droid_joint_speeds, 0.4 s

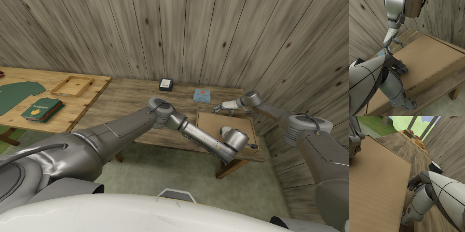R joints 57 39 -83 34 -37 58 78, 714 -257 56, 1 5 -100, 18 98 5, 81, tips 11 2 134, 25 100 135, 7 100 135, -12 100 132. L joints 69 -2 -97 88 28 -82 116, 488 -249 92, -3 -8 -100, -100 7 3, 85, tips 10 0 133, 25 -101 135, 7 -101 135, -11 -103 131. Torso joints 843. Base. Head 9 52. Camera 131 9 735, 61 9 -79, 15 -99 0

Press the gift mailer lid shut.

[0.00, -0.01, 0.00, -0.02, 0.00, 0.01, -0.01, 0.22, 0.000, 0.000, 0.000, 0.000, 0.000, 0.000, 0.000, 0.000, 0.000, 0.000, 0.000, 0.000, -0.02, -0.01, -0.02, -0.04, -0.02, 0.03, 0.00, 0.17, 0.000, 0.000, 0.000, 0.000, 0.000, 0.000, -0.001, -0.003, 0.001, 0.000, 0.000, 0.000, 0.000, 0.000, 0.000, 0.000, 0.00, 0.00]
